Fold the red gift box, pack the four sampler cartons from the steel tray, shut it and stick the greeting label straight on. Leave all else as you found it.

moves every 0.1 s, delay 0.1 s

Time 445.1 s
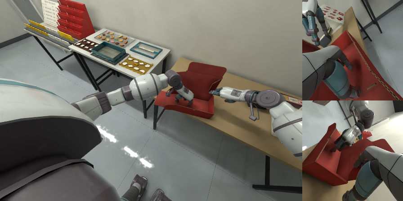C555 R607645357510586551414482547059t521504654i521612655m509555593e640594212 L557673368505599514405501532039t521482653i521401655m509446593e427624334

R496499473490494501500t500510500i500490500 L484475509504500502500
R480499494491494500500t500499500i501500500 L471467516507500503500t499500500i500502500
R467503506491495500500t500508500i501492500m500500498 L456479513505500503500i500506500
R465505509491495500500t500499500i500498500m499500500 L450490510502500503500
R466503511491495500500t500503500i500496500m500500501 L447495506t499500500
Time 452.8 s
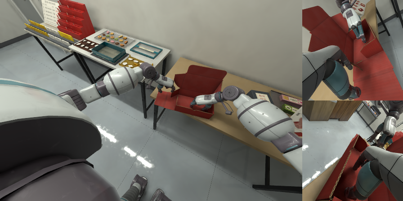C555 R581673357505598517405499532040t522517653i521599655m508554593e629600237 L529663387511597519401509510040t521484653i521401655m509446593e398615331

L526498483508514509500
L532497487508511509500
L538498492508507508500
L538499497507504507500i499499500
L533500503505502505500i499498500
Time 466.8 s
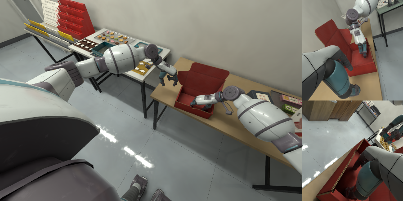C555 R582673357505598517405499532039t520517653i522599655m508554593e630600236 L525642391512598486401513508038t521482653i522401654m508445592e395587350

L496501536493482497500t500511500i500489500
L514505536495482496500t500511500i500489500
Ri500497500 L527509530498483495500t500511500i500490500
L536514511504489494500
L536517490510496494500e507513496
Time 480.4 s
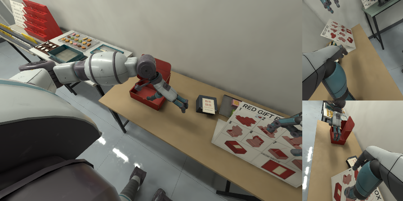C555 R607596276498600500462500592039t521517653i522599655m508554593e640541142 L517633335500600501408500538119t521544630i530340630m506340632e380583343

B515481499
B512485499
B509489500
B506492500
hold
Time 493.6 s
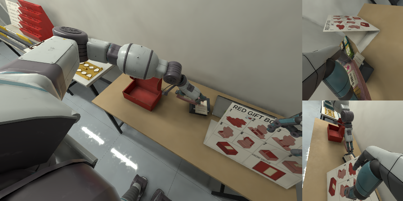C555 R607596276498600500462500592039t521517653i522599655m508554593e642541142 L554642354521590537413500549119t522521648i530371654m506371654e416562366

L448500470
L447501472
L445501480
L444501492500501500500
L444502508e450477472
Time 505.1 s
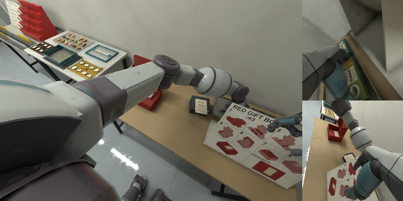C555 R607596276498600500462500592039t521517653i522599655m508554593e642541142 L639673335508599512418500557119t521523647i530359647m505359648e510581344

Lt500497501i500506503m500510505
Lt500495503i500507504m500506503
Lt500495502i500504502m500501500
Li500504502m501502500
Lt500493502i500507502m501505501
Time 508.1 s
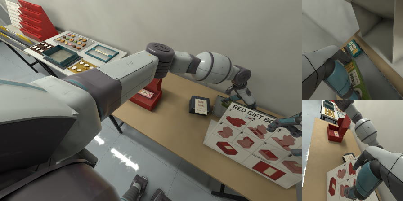C555 R607595276498600500462500592039t521517653i522599655m508554593e642541142 L631653351508599512418500557119t521518650i530369653m505368654e498568356

L457477526499499501500e455485523
L451485518e450488521
L445493510e446492519
L442499506e444494515
L442501504e444495512
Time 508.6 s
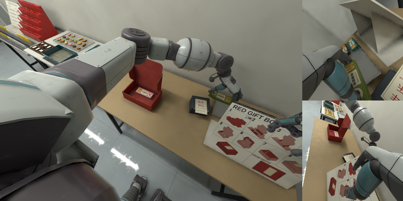C555 R607595276498600500462499592039t521517653i522599655m508554593e642541142 L607645361508599512417500556119t521518650i530369653m506368654e472562367

L443502502e444495510
L443502498e444495507
L444500492499499500500e445493504
L445495487e446490502
L445495481e448490500
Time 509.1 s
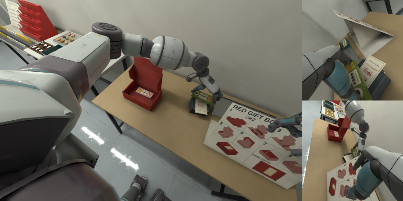C555 R607595276498600500462499592039t521517653i522599655m508554593e642541142 L581645360508599512417500555119t521518650i530369653m506368654e449560370

L446495478
L448493477
L448495477
L448495477e452490490
L448494477499499501500e452489488
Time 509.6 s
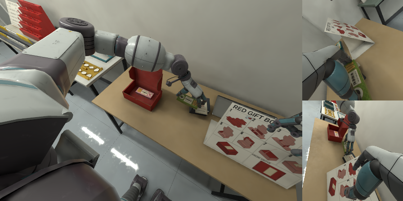C555 R607595276498600500462500592039t521517653i522599655m508554593e642541142 L551642349509599512416500555119t521518650i530369653m506368654e417555368

L448493477e451490486
L447496477e450494483
L447495482500500501500e449493479
L446496489e449492475
L448502504e452493474
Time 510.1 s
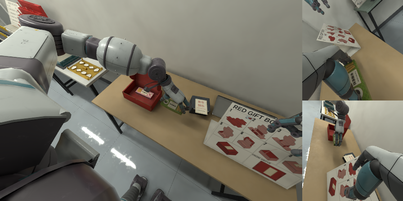C555 R607595276498600500462500592039t521517653i522599655m508554593e642541142 L527639340508599513416500554119t521518650i530369653m506368654e396551361

L452508520499499501500e458494476
L456510533
L458511539
L459510540
L459509539
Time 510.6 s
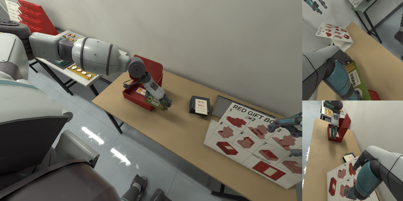C555 R607595276498600500462500592039t521517653i522599655m508554593e642541142 L503642350508599512415500553119t521518650i530369653m506368654e375549349

L459506539
L459504540e483494486
L459503540500499501500e486494488
L462503537e489495490
L475502524
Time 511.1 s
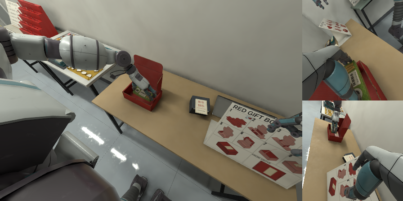C555 R607595276498600500462500592039t521517653i522599655m508554593e642541142 L481646372508599512415500553119t521518650i530369653m506368654e363546339

L490501509
hold
hold
L501499500
hold
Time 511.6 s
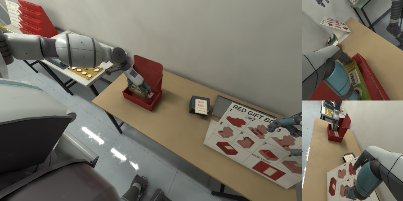C555 R607596276498600500462500592039t521517653i522599655m508554593e642541142 L476646377507599512415500553119t521518650i530369653m506368654e363546339

L500507500
L499520501
L499531501
L500534500
L500534500
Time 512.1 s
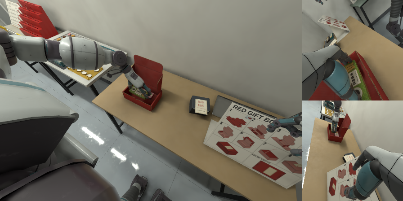C555 R607596276498600500462500592039t521517653i522599655m508554593e642541142 L476655377507599512415499553119t521518650i530369653m506368654e366550341

L500533500
L499529500
L500521499e507505505
L500516500
L500514500
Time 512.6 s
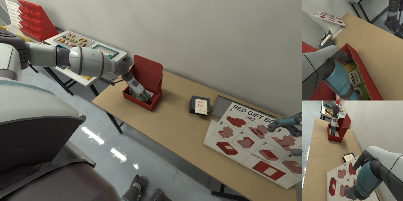C555 R607596276498600500462500592039t521517653i522599655m508554593e642541142 L476669377507599512415499553119t521518650i530369653m506368654e370554344

L499512499t500496502i500502501m500502500
L499507499t500502498i500495497m500495496
Lt501509495i501488493m500488492
Lt499510494i501486491m500488492
L500502500t501509493i501486490m500491494
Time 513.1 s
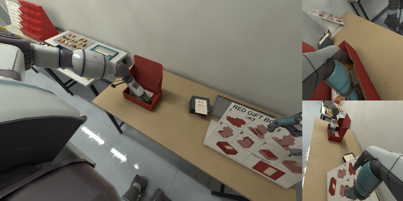C555 R608596276498600500462500592039t521517653i522599655m508554593e642541143 L476673377507599512415500552119t521524647i529365651m505362650e371556345

Lt501505495
Lt500501498i500498497
hold
Li500502501
hold
hold
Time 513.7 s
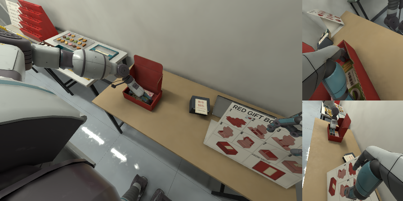C555 R608596276498600500462500592039t521517653i522599655m508554593e642541142 L476673377507599512415499553119t521531642i530354643m505353644e371556345

L500483500
L500465500
L500455501
L500456500t500501499i500499499m501499499
L501454500500499500500
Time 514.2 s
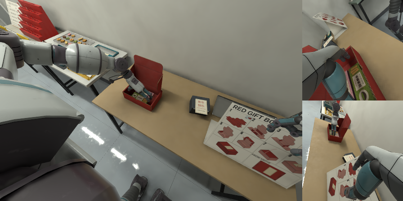C555 R608596276498600500462500592039t521517653i522599655m508554593e642541143 L476658377507599513415499553119t521531642i530354643m506353644e366550342

L501450501500497499500e485483488
L501446500501495499500t501500500e484483486
L502443500502495499500e484485485
L502441500502494499500
L502441500502494499500
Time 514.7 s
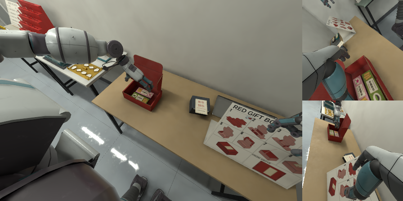C555 R607595276498600500462500592039t521517653i522599655m508554593e642541142 L477629377508598516411499546119t521531641i530353642m506353643e357542334

L501442500501494499500
L502443501501494499500
L505443503502493499500
L510443505503492499500
L516445507504490499500
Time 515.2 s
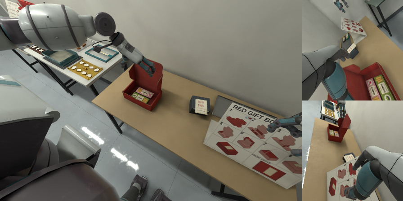C555 R607595276498600500462500592039t521517653i522599655m508554593e642541142 L479600378507598521406499535119t521531641i530353642m506353643e353539329

L520450510504490498500
L515469507503493499500
hold
L500500501
hold
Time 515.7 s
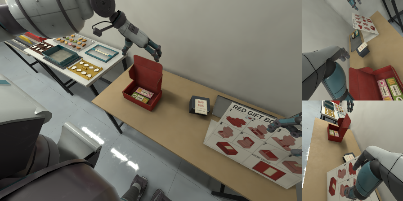C555 R607595276498600500462500592039t521517653i522599655m508554593e642541142 L484586381506597525403499525119t521531641i530353642m506352643e355537331

hold
hold
B500500498
B500500492
B500500482
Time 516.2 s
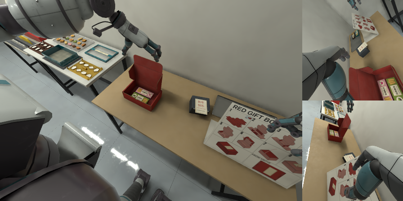C555 R607595276498600500462500592039t521517653i522599655m508554593e642541142 L484586381506596526403499525119t521531641i530353642m506352643e355537331

B500500471
L501500499 B500500461
B500499453
B500499445
B501499437
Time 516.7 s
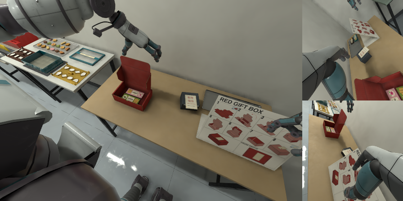C555 R607595276498600500462500592039t521517653i522599655m508554593e642541142 L484586381506597525403499525119t521531641i530353642m506352643e355537331

B501500430
B500500424
B500499420
B500499417
B500499415
